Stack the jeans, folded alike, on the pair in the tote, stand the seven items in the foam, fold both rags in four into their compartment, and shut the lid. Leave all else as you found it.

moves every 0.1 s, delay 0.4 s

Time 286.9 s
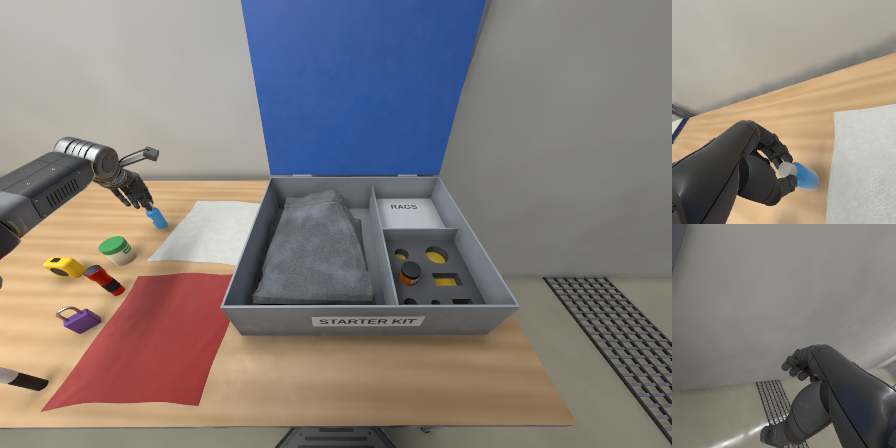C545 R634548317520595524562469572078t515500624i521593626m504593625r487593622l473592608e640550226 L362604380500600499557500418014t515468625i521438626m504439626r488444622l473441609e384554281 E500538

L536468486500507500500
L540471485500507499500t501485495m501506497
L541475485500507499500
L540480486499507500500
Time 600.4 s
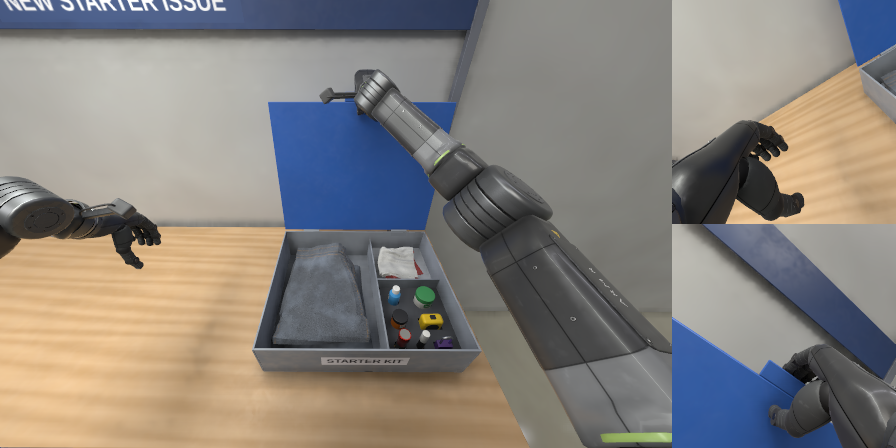C539 R519531430501566575500425566029t515524624i521572625m504565626r488580622l472583609e558544313 L392593342501600501517500401060t515490624i521416625m504416626r488415622l472413609e366559245 E500538

R501496478496500500500t500500501i500501500m500501500r500495500l500500499
R501496476496500500500t500502500i500497500m500500499r500495500l500500499
R502496474496500500500t500503499i500495500m500499500l500499500
R501497473497500501500r500494500l500498501e517499497
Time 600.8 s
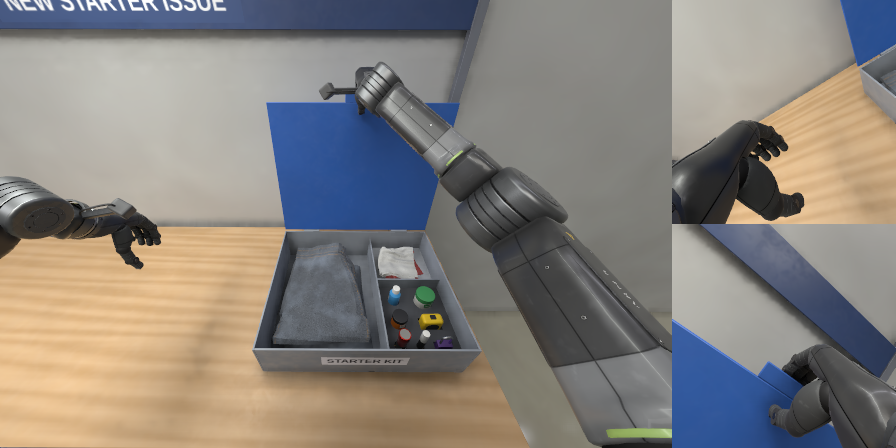C539 R519530424501568573500427568028t515525624i521569625m504567625r488574622l472576609e563545313 L392593342501600501517500401060t515490624i521416625m504416626r488415622l472413609e366559245 E500538

R502498471497500501500t500503499m500498500
R502499469498500500500i500498500l500499500
R501500468t500497501i500500501m500499500l500499500
R501501467t500500501i500496500m500497500l500494500
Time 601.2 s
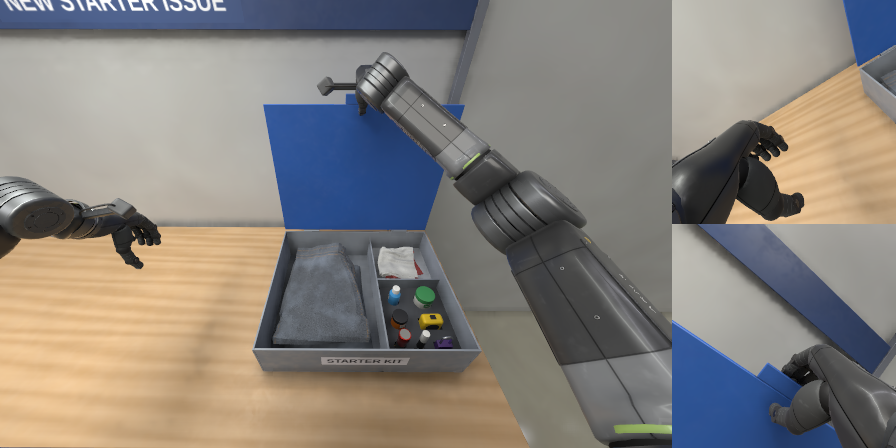C539 R519529415501572569500431572025t515527624i521569625m504567624r488567622l472576609e569546312 L392593342501600501517501401060t515490624i521416625m504416626r488415622l472413609e366559245 E500538

R501502467t500497501i500498500m500500501l500490500
R501503467500500500500t500503499i500498499r500498500l500489500
R501505468501500500500t500504499i500499499m500501500
R501505469502500500500t501506499i500498500m500499500r500497500l500496500e514506496
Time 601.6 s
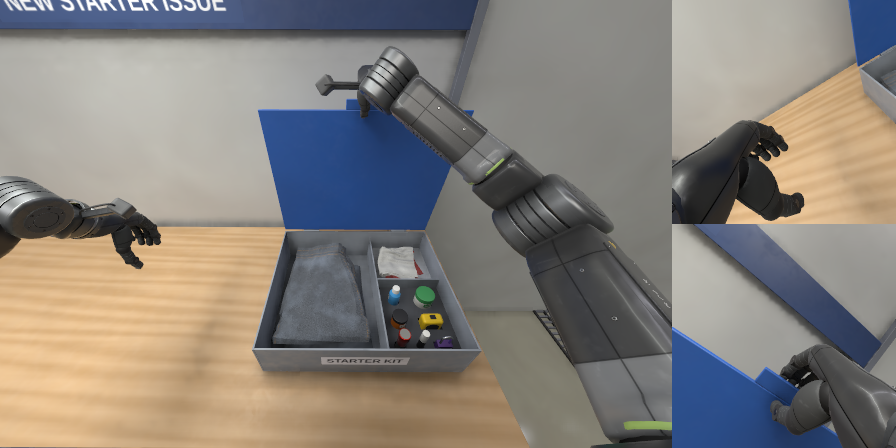C539 R519529405501574568500432574021t515530623i521566625m504565625r488563622l473574609e577547311 L392593342501600501517500401060t515490624i521416625m504416626r488415622l472413609e366559245 E500538

R501506470i500498500m500498499e513505496
R501507471501500500500l500499500e509504497
R501508472501500500500t500503500i500499500r500498500l500499500e509506497
R501507474502500500500i500499500m500499500l500499500e506506498
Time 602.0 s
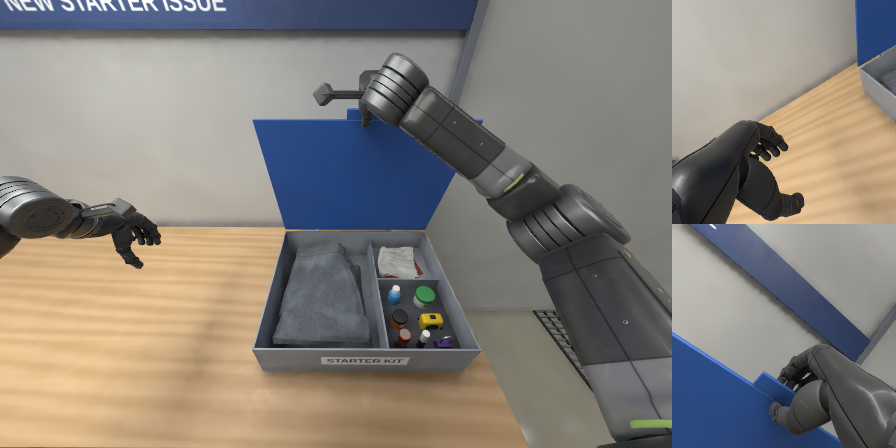C539 R519531390501573568500432573020t515529624i521564625m504564625r488561622l473563609e583550310 L392593342501600501517501401060t515490624i521416625m504416626r488415622l472413609e366559246 E500538

R501507477502500500500t500503500i500499500l500498500e505505498
R501507480502500500500t500504499i500498500m500498500r500499500e505505499
R501507481r500499500l500498500e504504498
R501505482501500500500t500499501i500501501m500500501r500504500l500505500
